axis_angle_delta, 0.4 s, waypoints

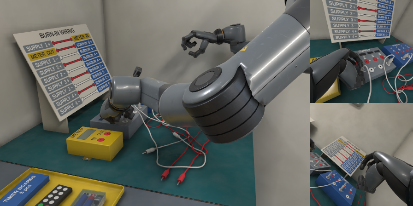R 449 -378 223, 64 20 -74, 71 22 67, 7, tips 17 30 108, 25 63 109, 6 43 74, -13 40 67. L 581 -6 67, -18 -66 -73, -98 13 13, 0, tips 16 -34 108, 25 -56 110, 6 -46 63, -14 -43 56. Base. Camera 252 762 424, 26 -90 -35, -96 -28 0

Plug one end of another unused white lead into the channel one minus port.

right position: 0.0 0.0 0.0; thumb: 0.0 -0.1 0.0; index: 0.0 0.1 0.1; middle: 0.0 0.0 0.0; ring: 0.0 0.0 0.0
left position: 0.0 0.2 1.0; rotation: 0.94 -0.33 0.00 14.2; gripper: 0.4; thumb: 0.0 0.3 0.0; index: 0.0 -0.4 0.0; middle: 0.0 0.0 0.0; ring: 0.0 0.0 0.0
base: 0.0 0.0 0.0
